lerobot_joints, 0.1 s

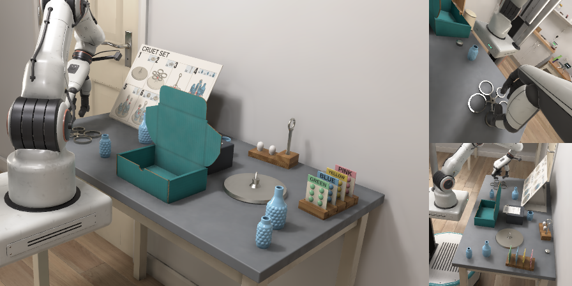R joints -46 41 74 -31 124 155, 403 391 855, 1 0 -100, -90 -45 0, 19, tips 24 38 155, 24 95 156, 9 62 105, -14 57 94, -30 56 85. Torso joints 426. Base. Camera -476 -986 1388, 71 62 -35, 68 -73 8
{"j1.pos": -46.0, "j2.pos": 41.0, "j3.pos": 74.3, "j4.pos": -31.5, "j5.pos": 123.7, "j6.pos": 154.8, "grip.pos": 14, "thumb_x.pos": 23.9, "thumb_y.pos": 38.1, "thumb_z.pos": 154.9, "index_x.pos": 24.4, "index_y.pos": 94.8, "index_z.pos": 156.2, "middle_x.pos": 8.5, "middle_y.pos": 61.6, "middle_z.pos": 105.3, "ring_x.pos": -14.1, "ring_y.pos": 57.0, "ring_z.pos": 93.8, "little_x.pos": -30.0, "little_y.pos": 55.7, "little_z.pos": 84.8, "t1.pos": 426.3, "forward.pos": 0.0, "left.pos": 0.0, "turn_left.pos": 0.0}

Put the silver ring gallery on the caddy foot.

{"j1.pos": -46.3, "j2.pos": 41.3, "j3.pos": 77.8, "j4.pos": -28.1, "j5.pos": 117.9, "j6.pos": 157.6, "grip.pos": 14, "thumb_x.pos": 24.7, "thumb_y.pos": 38.7, "thumb_z.pos": 154.5, "index_x.pos": 24.0, "index_y.pos": 93.9, "index_z.pos": 156.6, "middle_x.pos": 8.4, "middle_y.pos": 61.7, "middle_z.pos": 106.0, "ring_x.pos": -14.2, "ring_y.pos": 57.1, "ring_z.pos": 93.1, "little_x.pos": -30.3, "little_y.pos": 55.7, "little_z.pos": 84.1, "t1.pos": 426.3, "forward.pos": -0.2, "left.pos": 0.0, "turn_left.pos": 0.0}
